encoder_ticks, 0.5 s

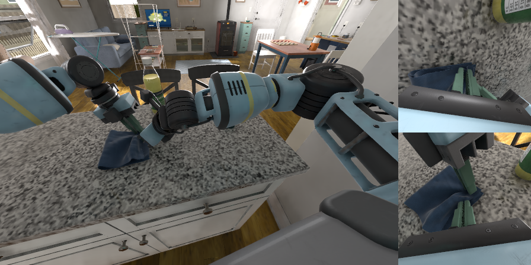R joints 129 25 -99 107 -117 46 -134, 564 43 937, 47 55 -69, 76 -65 1, 3. L joints 126 21 -88 68 109 -83 33, 609 67 939, -8 -34 -94, -23 -91 34, 8. Torso joints 347. Camera 211 -26 1253, 69 -23 -69, -32 -95 0
3514,2334,925,3260,719,2568,522,3,3481,2282,1043,2817,3294,1099,2420,8,347

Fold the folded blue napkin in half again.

3536,2446,927,3323,828,2534,371,56,3499,2262,1018,2820,3265,1086,2473,8,347
